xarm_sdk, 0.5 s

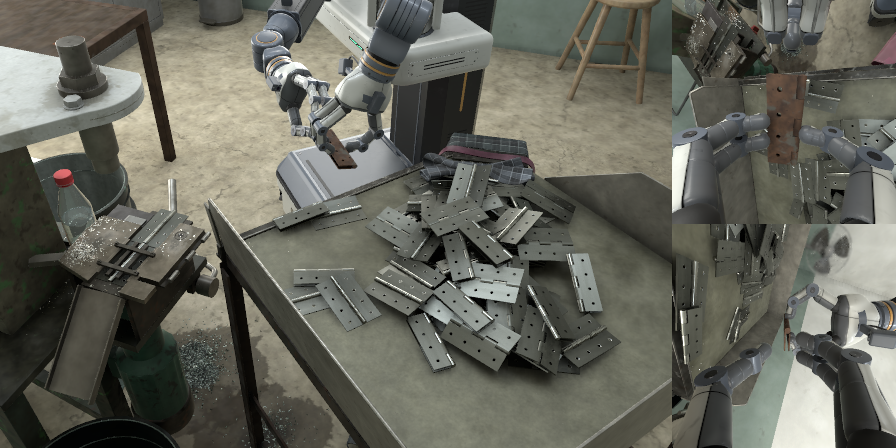R 431 540 165, -1 99 -11, -34 10 93, 26, tips 0 -22 145, 12 21 146, -12 21 147. L 431 632 160, 39 -11 -91, -92 -5 -39, 28, tips 0 23 129, 12 -22 131, -12 -22 131. Camera 778 1414 731, -31 -70 -65, -91 40 0
right.set_servo_cartesian([430.6, 539.9, 165.4, 96.5, 19.8, -177.4])
right.set_gripper_position(175)
right.move_thumb(0.0, -22.1, 145.1)
right.move_index(11.5, 20.8, 146.3)
right.move_middle(-11.5, 21.1, 146.8)
left.set_servo_cartesian([430.9, 631.7, 160.1, -157.1, -6.7, -89.8])
left.set_gripper_position(188)
left.move_thumb(0.0, 23.5, 129.4)
left.move_index(11.5, -21.6, 131.3)
left.move_middle(-11.5, -21.6, 131.5)

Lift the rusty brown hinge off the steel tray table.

right.set_servo_cartesian([430.7, 550.3, 168.1, 96.8, 16.6, -177.8])
right.set_gripper_position(174)
right.move_thumb(0.0, -22.2, 145.1)
right.move_index(11.5, 20.9, 146.3)
right.move_middle(-11.5, 21.2, 146.7)
left.set_servo_cartesian([431.1, 631.1, 160.3, -156.8, -6.6, -90.3])
left.set_gripper_position(91)
left.move_thumb(0.0, 19.7, 127.6)
left.move_index(11.5, -18.0, 129.8)
left.move_middle(-11.5, -17.8, 129.9)
